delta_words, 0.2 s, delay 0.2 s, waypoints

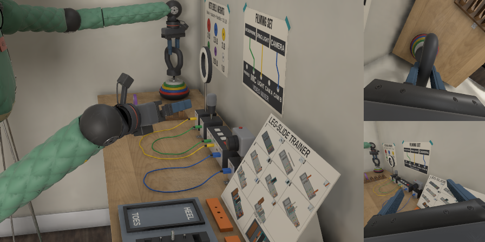R -37 365 1112, 64 7 76, 74 -31 -59, 110. L -47 500 2417, 0 100 0, -86 0 -51, 28. Base. Camera 738, 0 34 94, 100 1 0

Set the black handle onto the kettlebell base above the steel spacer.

R right 1 down 1 near 1 tipaway 0 L right 1 down 4 near 1 tipaway 0 close 27 B500500500
